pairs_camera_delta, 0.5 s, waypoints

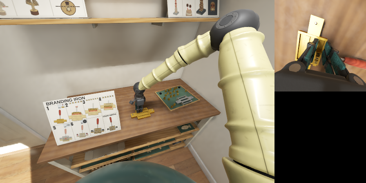R 14 153 791, 0 77 64, -29 -61 74, 23. Base. Camera 664, 0 -77 -64

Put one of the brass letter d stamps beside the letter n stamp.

position x=+2 y=-14 z=-10 rotation rx=+0.0 ry=+0.2 rz=+0.1 grip=-4 | base forward=+0 left=+0 turn_left=+0.0
